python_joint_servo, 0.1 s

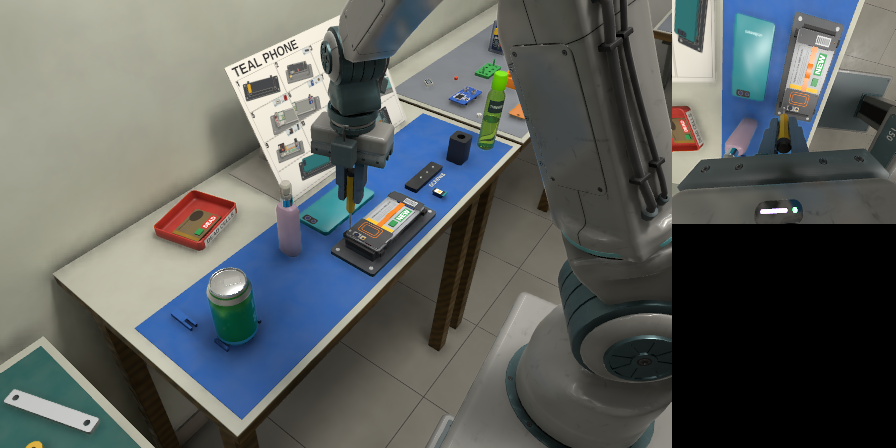R joints -24 22 -48 121 23 46 40, 450 -115 855, 0 1 -100, -98 -21 0, 14. Torso joints 406. Base. Camera 120 431 1359, 41 -62 -67, -84 -55 0
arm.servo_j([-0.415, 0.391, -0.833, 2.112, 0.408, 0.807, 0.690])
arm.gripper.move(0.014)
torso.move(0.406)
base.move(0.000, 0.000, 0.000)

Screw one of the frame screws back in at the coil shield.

arm.servo_j([-0.296, 0.355, -0.687, 2.109, 0.325, 0.793, 0.215])
arm.gripper.move(0.000)
